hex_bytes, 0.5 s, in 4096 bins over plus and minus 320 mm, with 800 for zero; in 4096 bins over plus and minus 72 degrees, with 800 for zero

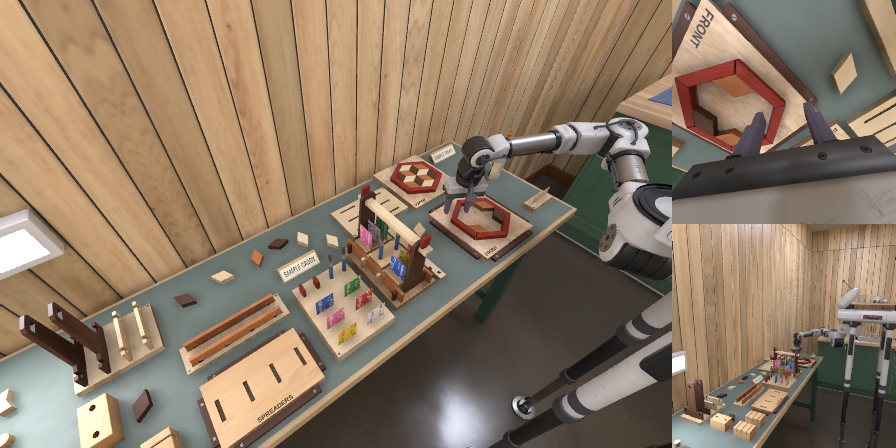R 355 718 741, 0 100 7, -100 1 -6, 53. Base. Camera 809, -3 72 69, 100 4 0

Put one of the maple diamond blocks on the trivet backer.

829A468A37F385366183B800800800
